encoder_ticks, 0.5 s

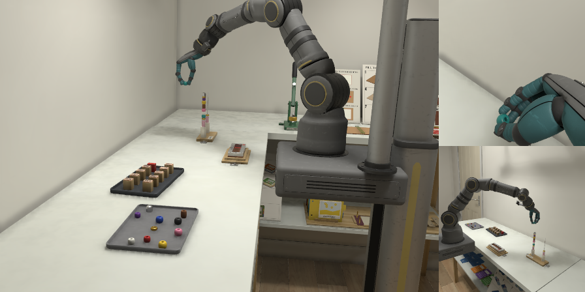R joints 34 29 -14 76 35 47 -49, 503 -330 1019, 0 0 -100, 98 -22 0, 9, tips 13 27 105, 20 50 106, 6 48 105. Torso joints 516. Base. Camera 182 1262 1174, 12 -97 -23, -99 -13 3
2430,2377,1890,2915,2444,2585,1494,9,13,27,105,20,50,106,6,48,105,516,0,0,2048

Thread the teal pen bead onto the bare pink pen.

2596,2555,1863,2645,2482,2689,1501,0,13,30,104,20,47,105,6,48,105,516,0,0,2048
